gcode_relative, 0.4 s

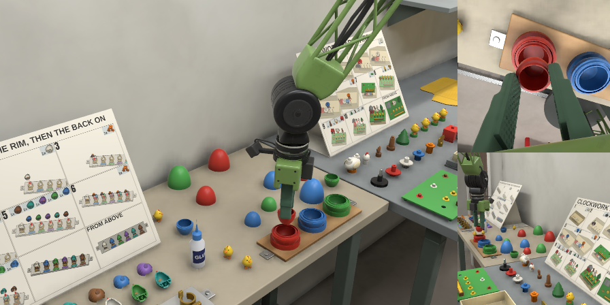R 717 149 81, 0 0 -100, 0 -100 0, 32. Base. Camera 636 1064 699, 19 -86 -47, -97 -22 1

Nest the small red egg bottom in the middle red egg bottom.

G91 G1 X-1.3 Y0.4 Z-5.1 A0.0 B0.0 C0.0 S26.8
